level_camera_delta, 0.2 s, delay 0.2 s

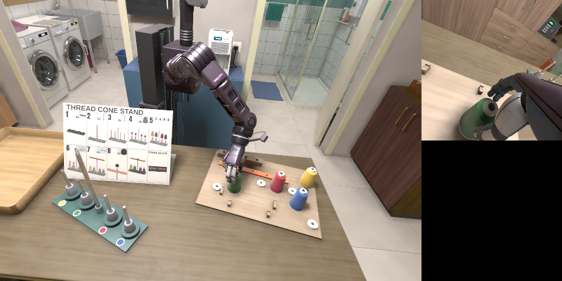R 137 584 556, 14 99 -9, -54 -1 -84, 52, tips 13 7 105, 20 72 105, 6 72 106, -9 34 56, -18 33 50. Base. Camera 1516, 5 61 79, 100 -7 0

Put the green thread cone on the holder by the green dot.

R499509500500500500498t500501500i500498500m500498500r500500499l500500500
